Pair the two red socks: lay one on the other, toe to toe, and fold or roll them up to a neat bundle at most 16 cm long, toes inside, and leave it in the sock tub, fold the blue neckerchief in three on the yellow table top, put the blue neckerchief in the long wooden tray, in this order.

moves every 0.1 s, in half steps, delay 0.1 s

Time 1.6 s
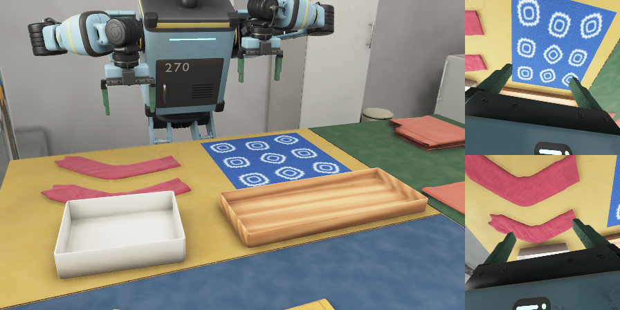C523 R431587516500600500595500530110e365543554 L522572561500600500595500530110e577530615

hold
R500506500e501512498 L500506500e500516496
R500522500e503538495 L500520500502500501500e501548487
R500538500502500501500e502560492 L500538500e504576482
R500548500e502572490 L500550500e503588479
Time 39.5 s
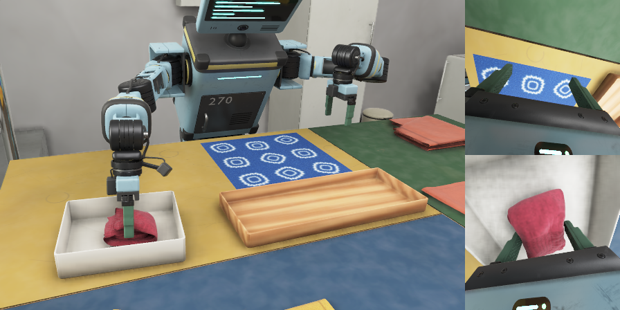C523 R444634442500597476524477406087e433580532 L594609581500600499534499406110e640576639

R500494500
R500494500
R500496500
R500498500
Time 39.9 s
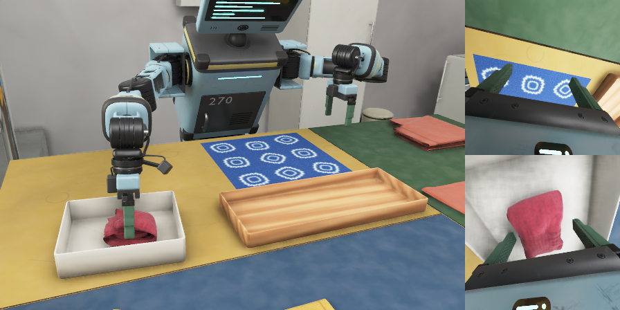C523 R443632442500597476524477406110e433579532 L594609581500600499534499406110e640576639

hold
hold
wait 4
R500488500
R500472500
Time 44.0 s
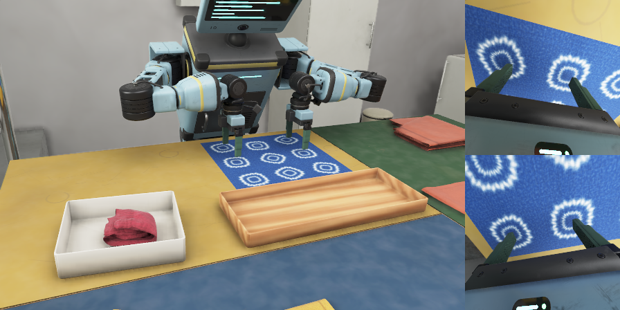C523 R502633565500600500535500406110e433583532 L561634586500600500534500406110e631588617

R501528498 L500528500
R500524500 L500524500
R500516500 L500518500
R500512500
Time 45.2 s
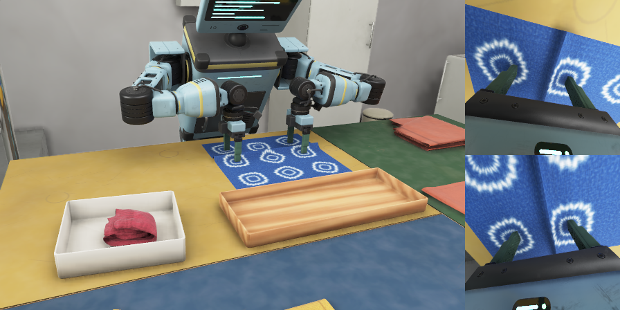C523 R503638563500600500535500406092e432586532 L561638585499600500534500406093e631591618

R504506491 L504508491
R503506493500500500494 L503506493500498500494
R502508492 L504506491
R502506490500500500494 L504508491500500500494
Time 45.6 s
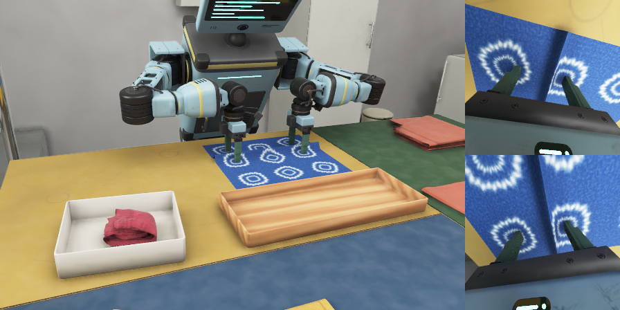C523 R503638562500600500535500406080e432586532 L562638583500600500535500406081e631591618

R502506490 L504508491
R504508491500500500494 L504506491500500500494
R504506491 L504506491
R502506490500502500490 L504506491501500498490
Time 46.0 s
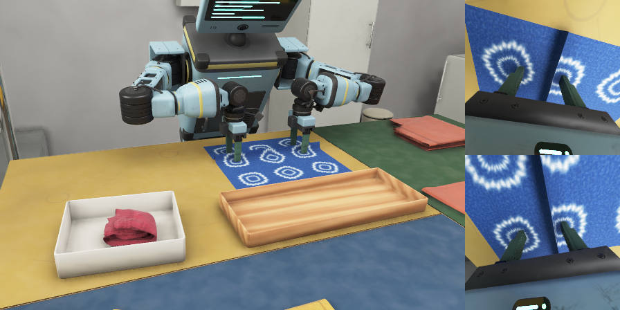C523 R504638561500600500535500406068e432586532 L562638582499600500535500406069e631591618

R503506488 L505508489501500498490
R504506486500500500490 L505508489500500500490
R505508485500500500490 L506506487500500500490
R505506485500500500490 L507506485500500500490
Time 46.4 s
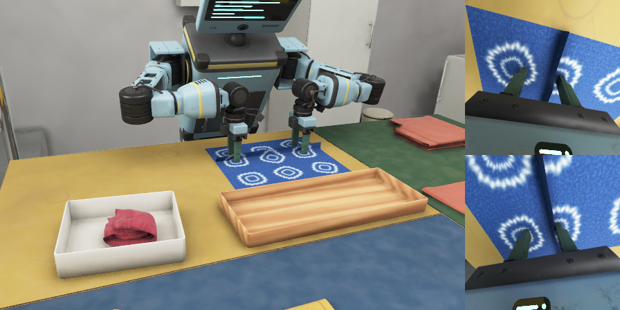C523 R505638558500600500534500406048e432586532 L563638580500600500534500406049e631590617

R505506485500500500490 L507508485500500500490
R505506485500500500490 L507508485500498500490
R507506485500500500490 L507506485501500498490
R506508487500500500490 L507506485501500498490
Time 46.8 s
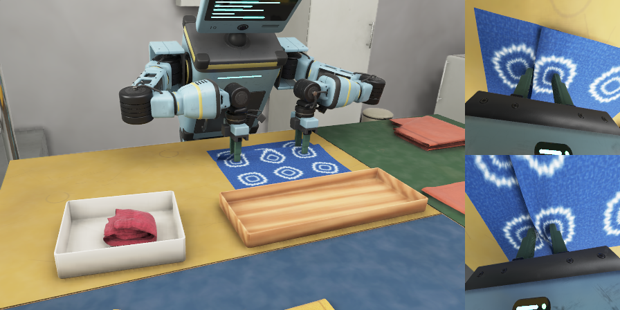C523 R506638555500600500534500406028e432586532 L564638577500600500535500406029e630590617

R505506485500500500490 L507508485500500500490
R505508485500500500491 L507508485500500500490
R505506485500500500491 L506506487500500500491
R504508486500500500495 L506506487500500500491
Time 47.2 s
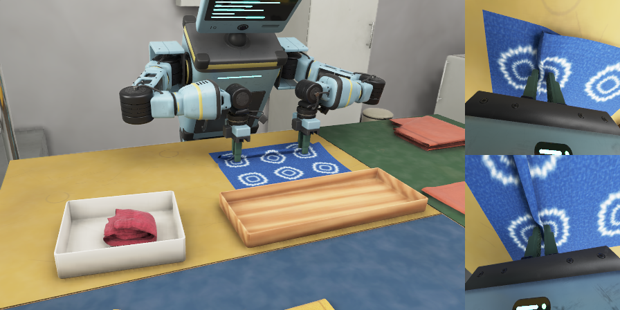C523 R507638553500600500534500406007e433586532 L565638575500600500535500406011e630590617

L504506491500500500495
hold
hold
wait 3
R503498495 L502498496
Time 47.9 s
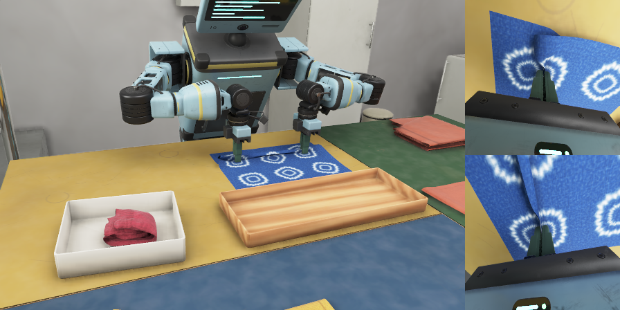C523 R507638552500600500534500406002e433586532 L566638574500600500534500406002e630590616

R502486492 L502486492
R504466486 L504466486
R507450481 L507448481
R511442472 L510442469
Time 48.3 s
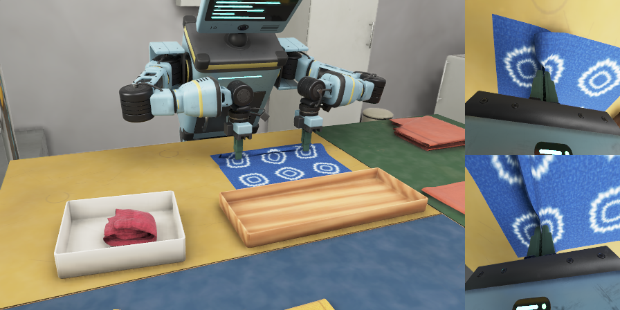C523 R508633550500600500534500406002e433584532 L566633571500600500534500406002e630589615

R517444459 L514444460
R519452449499500502500 L519452449
R522462442 L521462441
R525476437 L523476436
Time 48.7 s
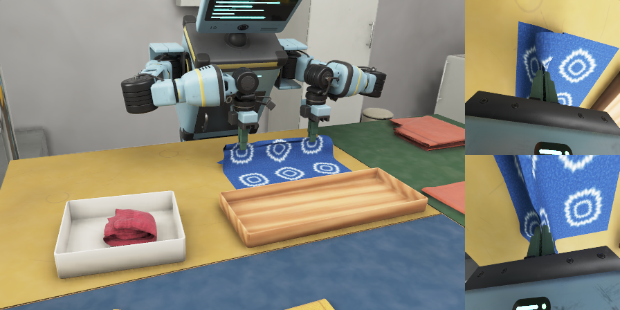C523 R512621539500600500534500406002e436577532 L570621560500600500534500406002e627582610

R526488435 L522488433
R525502432 L525502432e479490473
R525516437 L523514436501498498500
R523530440 L521528439
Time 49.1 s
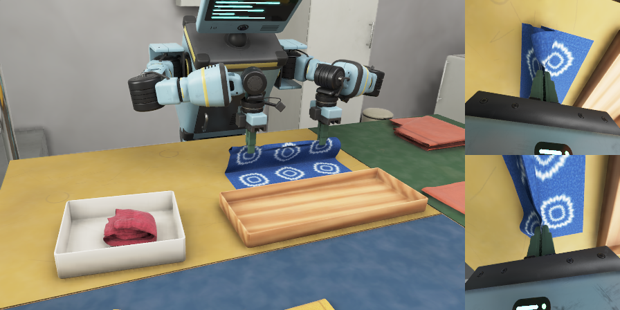C523 R517620526500600500534500406002e440576531 L575620548500600501535501406002e624581606

R520540447 L518540447
R515548458 L517548459
R512550470 L512550470
R509546480 L507548479
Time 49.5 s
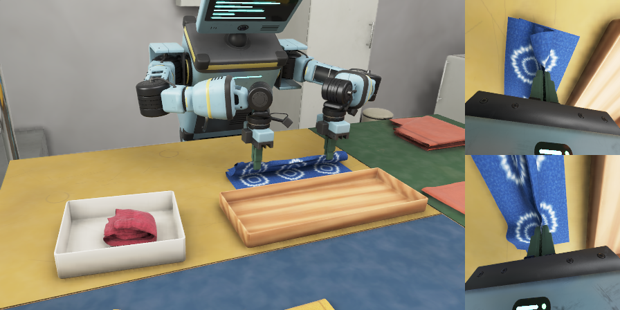C523 R521629516499600500534500406002e446580532 L578629537500600501535501406002e620583602

R507540485498500499516 L505540485498500499516
R502528490 L504528491
R500514491 L506514492
R497504483 L513506491
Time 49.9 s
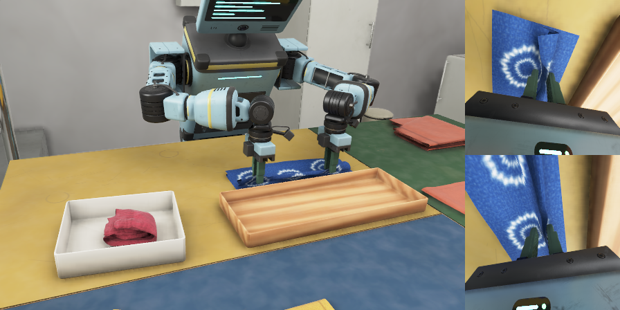C523 R522637513500600499534500406018e447584532 L580636534500600501535500406018e618588601

R494502475 L521502488
R485502466 L534502485
R476500460 L542500484
R468500459 L550500488e509490509
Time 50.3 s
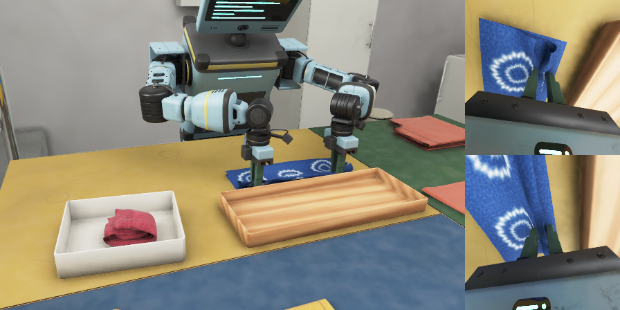C523 R519637506500600499534500406018e446584532 L587637531500600501535501406018e619587601

R465496462 L552496493
R467486467 L547484498
R472472476 L538470500
R479456488 L523456502
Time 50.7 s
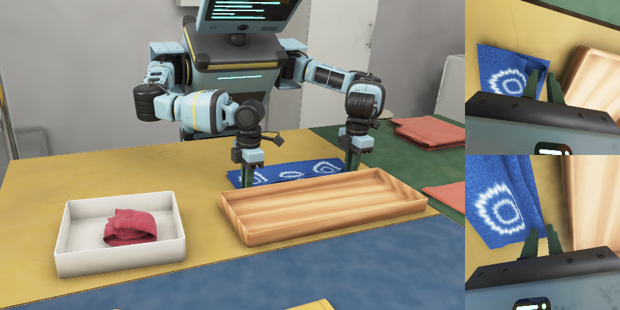C523 R512634499500600499534500406018e442582532 L597634530500600501535500406018e621585603

R486448496 L511450505
R494456499 L505456504
R497470501 L503470503
R499486502 L502486501
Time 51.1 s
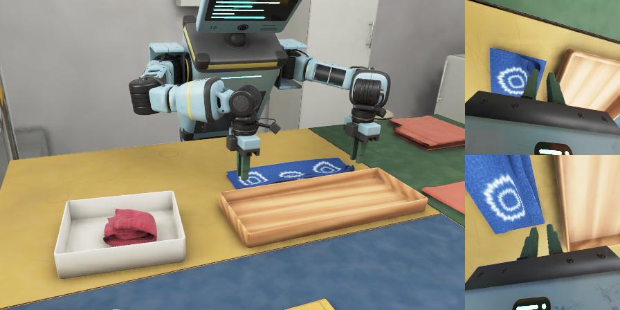C523 R510625498500600499534499406018e441578531 L598625531500600500535500406018e622581604

L500496500
hold
hold
R503498508 L493498506
R506494520500500500540e496490500 L483494514500502500540
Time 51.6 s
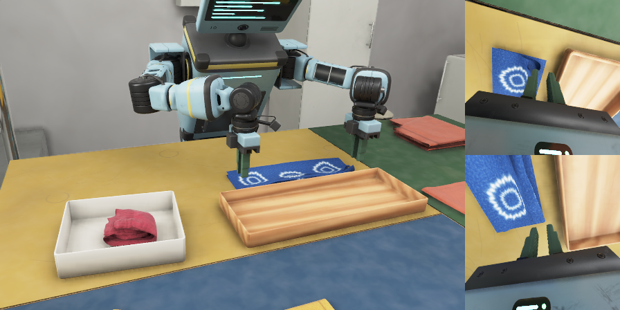C523 R510624499500600499534499406018e441577531 L598624531501600500535500406018e622581604

R513490548500500500540 L463492527500502500540
R519492573502502501540 L444492540499502502538e510496511
R523496588 L431498550499502502500
R524506591 L430504551500504500500
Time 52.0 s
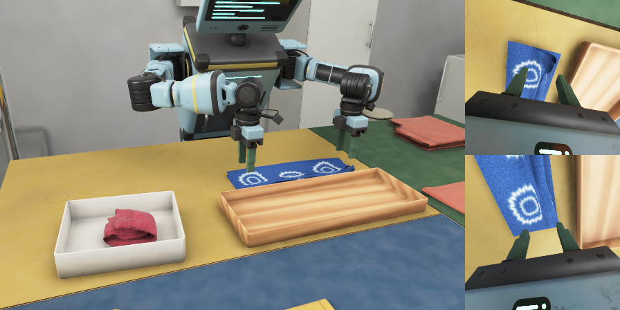C523 R513623510500600500533500406059e440576531 L589622538500600500534500406062e624580605

R522516581501502498500 L439516547
R517524563 L453524535
R509524537 L471524520
R505518518 L485518509
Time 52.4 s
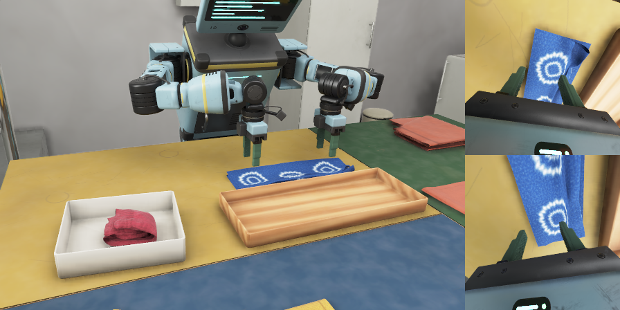C523 R517626526500600500533500405063e441578531 L577626547501600500532500405064e624583607

L494508504
hold
R500500500
hold
R498504499 L500504500
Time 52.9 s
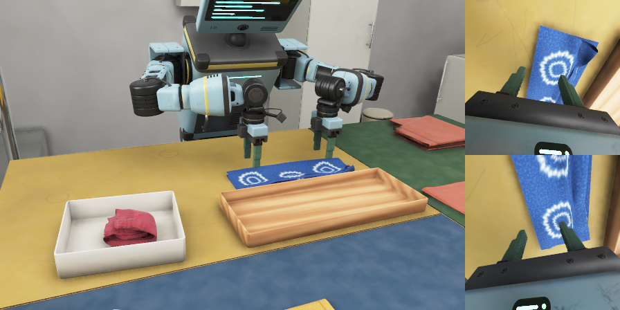C523 R518628528500600500533500405063e441579531 L576627548500600500532500405064e624584607

R493524501 L498526504
R490546502 L495548506501500503500
R491552500 L495552506
R496544500501500503500 L498542504
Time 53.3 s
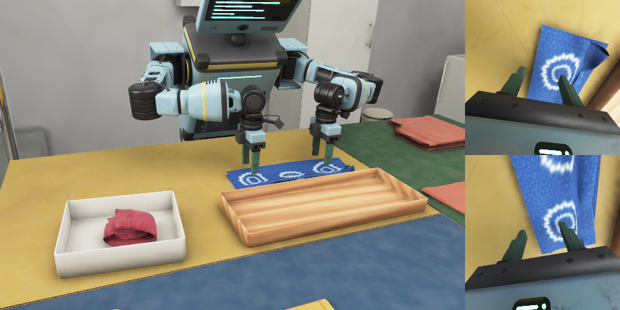C523 R516634528500600500533500405063e440582532 L575634548499600501532501405064e624587607

R499526502 L499526502
R500512500500500500500 L500514500
hold
R500510500502500501491 L500510500503502499491
